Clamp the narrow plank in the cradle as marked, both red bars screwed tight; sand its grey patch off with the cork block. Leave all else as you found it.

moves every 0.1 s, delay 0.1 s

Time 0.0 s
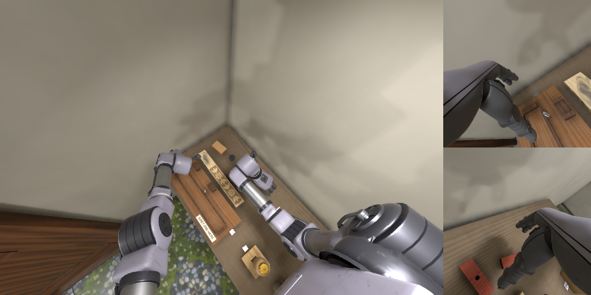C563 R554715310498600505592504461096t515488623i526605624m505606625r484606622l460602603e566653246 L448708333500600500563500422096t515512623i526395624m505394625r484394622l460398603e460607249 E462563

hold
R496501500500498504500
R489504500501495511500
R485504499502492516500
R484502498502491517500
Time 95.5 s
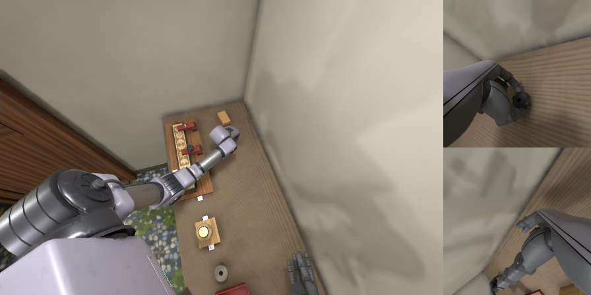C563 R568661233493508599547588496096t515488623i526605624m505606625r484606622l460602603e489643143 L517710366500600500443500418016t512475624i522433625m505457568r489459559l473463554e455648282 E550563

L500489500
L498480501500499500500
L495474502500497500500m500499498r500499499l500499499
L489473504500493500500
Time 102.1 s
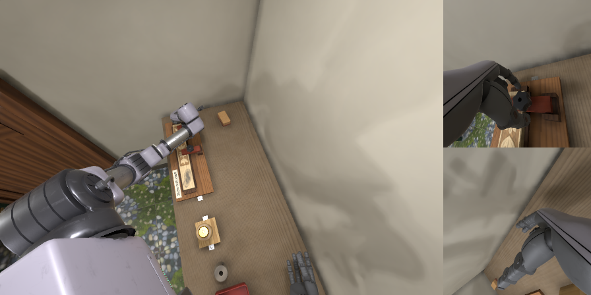C563 R568661233493508599547588496096t515488623i526605624m505606625r484606622l460602603e489643143 L448694387500600499572499431035t515488624i524419625m505457573r489460565l473462559e425639298 E550563

L499501494m500500501l500500501
L500500491
L503500493
L508500498
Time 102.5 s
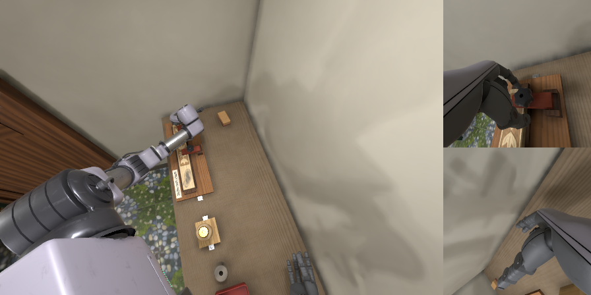C563 R568661233493509599547588496096t515488623i526605624m505606625r484606622l460602603e489643143 L448694384500600499572500431035t515488624i524419625m505457574r489460566l473462560e424640297 E550563

L511500502
L513500502
L518500499
L522500494i500503500
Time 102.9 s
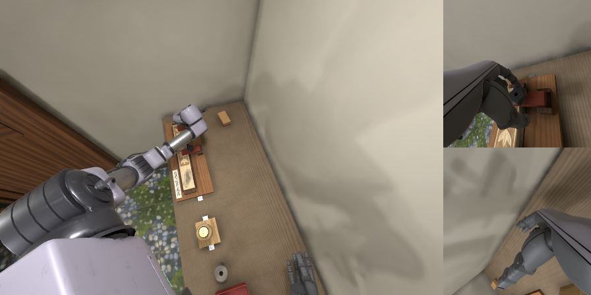C563 R568661233493508599547588496096t515488623i526605624m505606625r484606622l460602603e489643143 L452694385500600499573500431037t515488624i524416625m505457574r489460566l473462560e428641297 E550563

L519501485i499506500
L511501477i499508500
L497502473i499508500
L484502476i499506500
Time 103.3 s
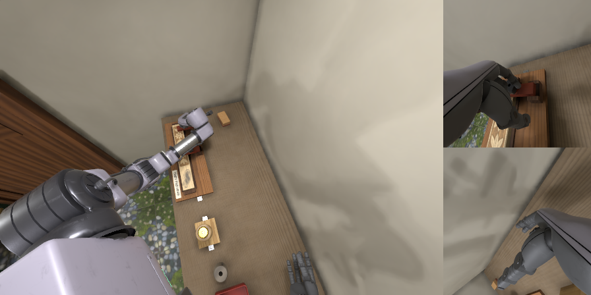C563 R568661233493508599547588496096t515488623i526605624m505606625r484606622l460602603e489643143 L459694379500600499572500431035t515488624i523420625m505457574r489460566l473462560e432643293 E550563

L474502487
L472501500i500498500
L478501513i500495501
L487500522i501492501
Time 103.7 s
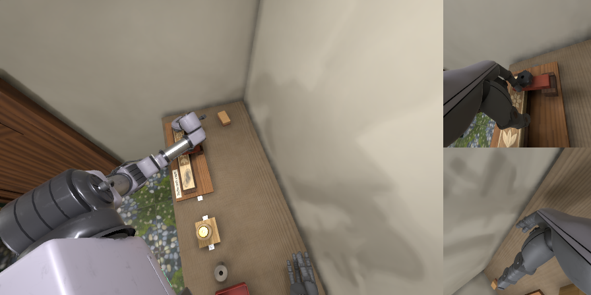C563 R568661233493509599547588496096t515488623i526605624m505606625r484606622l460602603e489643143 L450695375500600499572500431031t515488624i523428625m505457574r489460566l473462560e422643290 E550563

L501500525i501490501
L514499522i501491500
L523499516i500495500
L524500506
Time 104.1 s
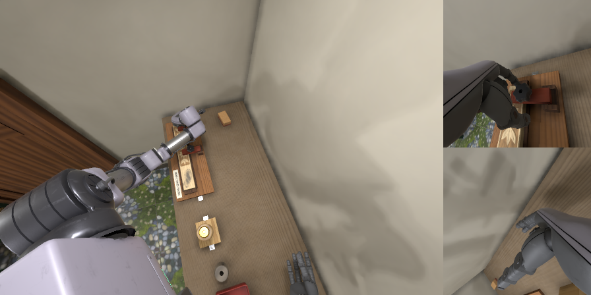C563 R568661233493508599547588496096t515488623i526605624m505606625r484606622l460602603e489643143 L451695383500600499573499431037t515488624i524414626m505457574r489460566l473462560e425641295 E550563

L521501494i500504500
L517501484i499506500
L507501476i499508500
L494502473i499510500
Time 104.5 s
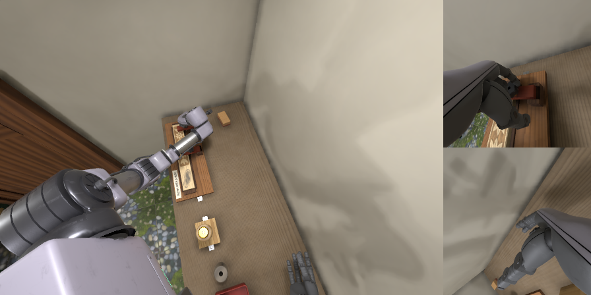C563 R568661233493508599547588496096t515488623i526605624m505606625r484606622l460602603e489643143 L459695381500600499572499431038t515488624i524413626m505457574r489460566l473462560e433643295 E550563

L479502478i499508500
L472502488
L473501504i500498500
L479500516i500495500
